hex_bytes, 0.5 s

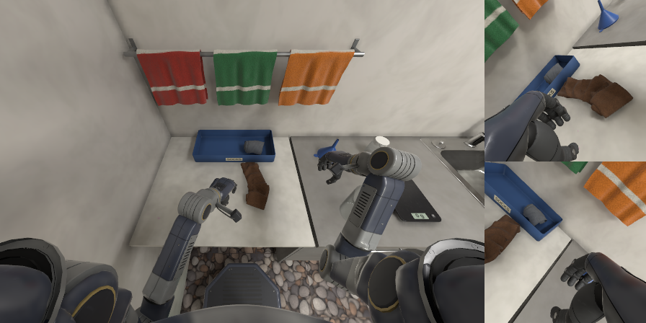R 304 495 327, 0 100 0, -14 0 99, 43, tips 15 18 124, 21 75 125, 4 76 125, -13 76 122, -28 78 109. L -52 595 287, 5 99 12, -40 13 -91, 36, tips 15 -22 124, 21 -73 125, 4 -73 125, -13 -73 122, -28 -75 109. Base. Head 0 52. Camera 984, 0 79 62, 100 0 0

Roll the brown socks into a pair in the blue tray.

8008008008008008008ED800800800800800800800800800800800800800800800ABB6D193D8B87DE7549E8800800800800800800800800800800800800800800800800800800800800
